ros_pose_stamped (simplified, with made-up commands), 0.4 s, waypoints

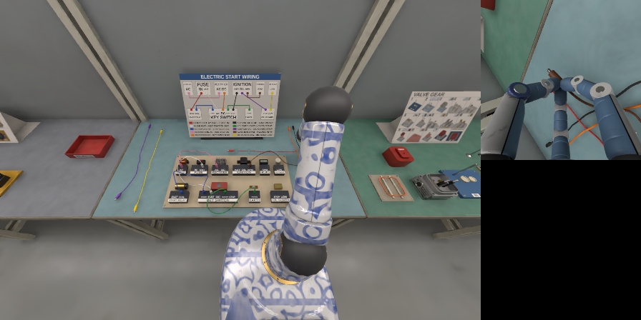R 522 -277 90, 15 -62 -77, 2 78 -63, 1, tips 0 -9 145, 7 4 144, -7 4 144. Base. Head 0 55. Camera 12 151 770, 57 0 -82, 0 -100 0
pose: {position: {x: 0.5218, y: -0.2773, z: 0.0896}, orientation: {x: -0.017, y: 0.941, z: -0.331, w: 0.075}}
gripper: {position: 0.0008}
thumb: {thumb_x: 0.0000, thumb_y: -0.0093, thumb_z: 0.1455}
index: {index_x: 0.0073, index_y: 0.0036, index_z: 0.1439}
middle: {middle_x: -0.0069, middle_y: 0.0036, middle_z: 0.1442}
base: {forward: 0.0000, left: 0.0000, turn_left: 0.000}
head: {pan: 0.000, tilt: 0.960}

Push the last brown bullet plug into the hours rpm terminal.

pose: {position: {x: 0.5026, y: -0.1769, z: 0.1057}, orientation: {x: 0.090, y: 0.985, z: -0.095, w: 0.110}}
gripper: {position: 0.0000}
thumb: {thumb_x: 0.0000, thumb_y: -0.0067, thumb_z: 0.1466}
index: {index_x: -0.0042, index_y: 0.0013, index_z: 0.1374}
middle: {middle_x: 0.0047, middle_y: 0.0013, middle_z: 0.1378}
base: {forward: 0.0000, left: -0.0001, turn_left: 0.000}
